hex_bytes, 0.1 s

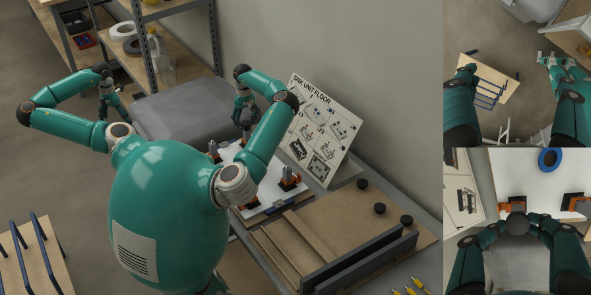R -6 1144 1523, 0 100 1, -88 0 -47, 33, tips 0 -26 145, 12 24 146, -12 24 147. L -526 1083 1515, 0 100 0, 84 0 -54, 126, tips 0 75 145, 12 -74 147, -12 -74 147. Base. Camera 2158, -6 64 77, 100 9 0

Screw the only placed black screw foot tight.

8068058007F67FAAD0DB1800800800800800800800800800800800800800800800000800800800800800800800800800800800800
